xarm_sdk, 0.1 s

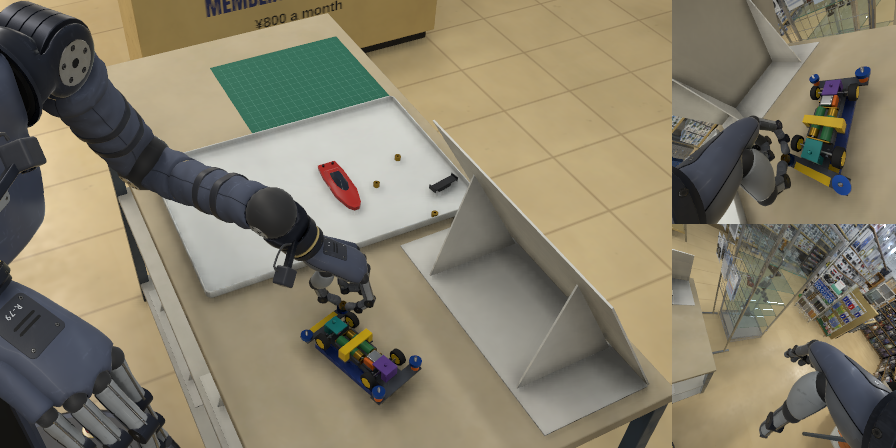R 472 -190 468, 0 0 -100, 100 0 0, 96, tips 15 -12 123, 21 106 124, 4 106 125, -13 107 122, -28 104 102. L 458 322 34, 0 0 -100, -89 -45 0, 0, tips 12 -35 107, 25 -55 108, 7 -45 69, -10 -42 63, -22 -41 57. Base. Camera 789 -418 1010, -30 65 -70, 91 42 0
right.set_servo_cartesian([472.0, -189.6, 467.8, -180.0, 0.0, 89.9])
right.set_gripper_position(850)
right.move_thumb(14.9, -12.1, 123.1)
right.move_index(21.1, 105.7, 124.2)
right.move_middle(3.9, 106.3, 125.3)
right.move_ring(-12.5, 106.7, 121.6)
right.move_little(-28.1, 104.4, 102.2)
left.set_servo_cartesian([458.0, 321.8, 34.3, -179.8, 0.0, -62.9])
left.set_gripper_position(0)
left.move_thumb(12.1, -35.0, 107.0)
left.move_index(25.0, -54.9, 108.1)
left.move_middle(6.8, -44.6, 69.2)
left.move_ring(-10.0, -41.9, 62.8)
left.move_little(-22.1, -40.8, 56.7)
base.move(0.0, 0.0, 0.0)

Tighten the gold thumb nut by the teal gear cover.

right.set_servo_cartesian([472.5, -189.3, 467.8, -180.0, 0.0, 89.9])
right.move_thumb(14.9, -12.0, 123.1)
left.set_servo_cartesian([457.9, 322.2, 32.3, -180.0, 0.1, -63.0])
left.set_gripper_position(18)
left.move_thumb(9.1, -33.8, 106.2)
left.move_index(28.0, -57.9, 107.1)
left.move_middle(6.8, -44.6, 68.4)
left.move_ring(-10.0, -41.9, 62.9)
left.move_little(-21.9, -40.8, 56.7)
base.move(0.1, 0.1, 0.0)
